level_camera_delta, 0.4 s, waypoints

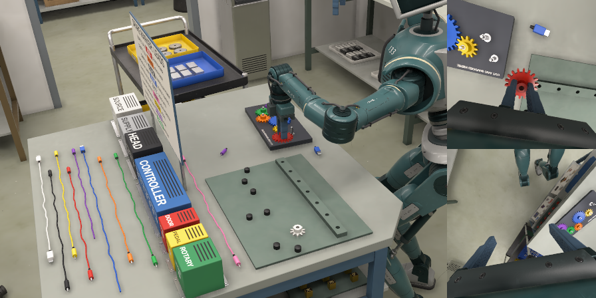R 381 634 1999, 0 100 0, -39 0 -92, 110. L 119 893 1537, 0 100 0, 27 0 -96, 21. Base. Camera 986, -4 52 85, 100 8 0

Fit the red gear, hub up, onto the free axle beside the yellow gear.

R500500500 L536506598501503499479
